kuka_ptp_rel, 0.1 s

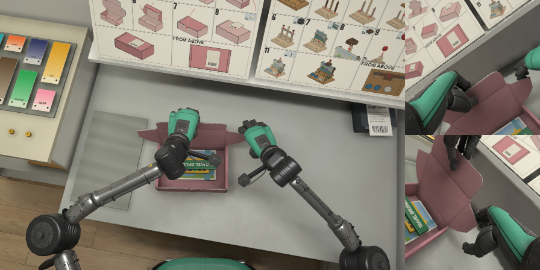R joints 64 44 -48 107 50 -68 26, 589 -115 976, 18 8 -98, 89 41 20, 52, tips 15 14 124, 21 81 125, 4 81 125, -13 81 122, -28 83 109. L joints 95 36 -74 101 48 -72 61, 613 46 1055, 24 -11 -96, -96 11 -26, 0, tips 16 -39 124, 22 -51 126, 5 -51 123, -13 -48 122, -28 -49 109. Torso joints 226. Base. Camera 286 15 2018, 30 1 -95, 3 -100 0

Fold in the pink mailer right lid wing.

R: PTP_REL {A1 -4.60, A2 3.03, A3 0.99, A4 5.48, A5 -5.23, A6 4.69, A7 4.00}
R: GRIP(51.9)
